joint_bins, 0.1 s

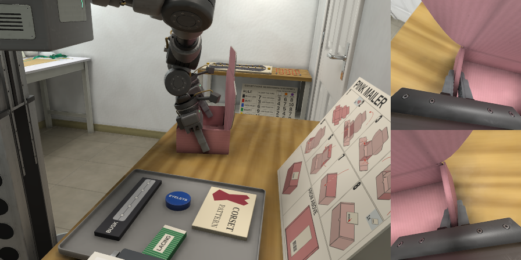R joints 82 3 -122 99 -63 -36 10, 497 -71 24, 40 -3 -92, -7 -100 0, 9. L joints 77 29 -113 110 -51 -51 -23, 528 172 50, 54 -6 -84, -7 -100 3, 11. Torso joints 776. Base. Camera 430 -897 383, 4 94 -35, 100 -4 3

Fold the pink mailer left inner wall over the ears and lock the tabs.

128 128 128 128 128 128 128 0 127 139 129 130 150 139 106 3 128 128 128 128
